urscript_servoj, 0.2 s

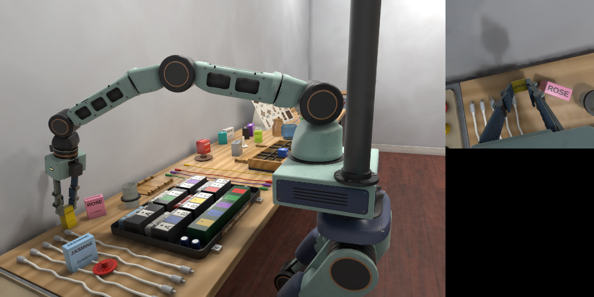R joints -24 69 -1 45 -7 50 26, 737 280 836, 30 1 -95, 4 -100 0, 33. Torso joints 343. Base. Camera -122 798 1235, 46 -84 -28, -88 -46 -7
servoj([-0.4270, 1.2066, -0.0215, 0.7840, -0.1251, 0.8720, 0.4538])
rq_move(194)
set_torso([0.343])
set_base([0.000, 0.000, 0.0000])

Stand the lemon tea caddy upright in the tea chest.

servoj([-0.4269, 1.2048, -0.0212, 0.7842, -0.1250, 0.8738, 0.4536])
rq_move(207)
set_base([0.000, 0.000, -0.0005])
